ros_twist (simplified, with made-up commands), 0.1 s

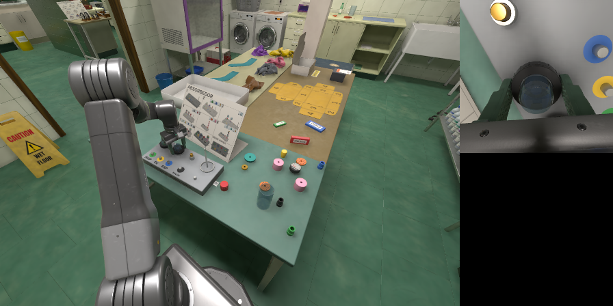R 487 -427 64, 0 0 -100, 18 98 0, 56. Base. Head -52 45. Camera -119 -66 696, 43 -56 -71, -79 -62 0

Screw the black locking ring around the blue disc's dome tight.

twist: {linear: {x: 0.000, y: 0.000, z: 0.000}, angular: {x: 0.00, y: 0.00, z: -0.85}}
gripper: {position: 0.046}
cmd_vel: {linear: {x: 0.000, y: 0.000}, angular: {z: 0.00}}
head: {pan: 0.00, tilt: 0.00}
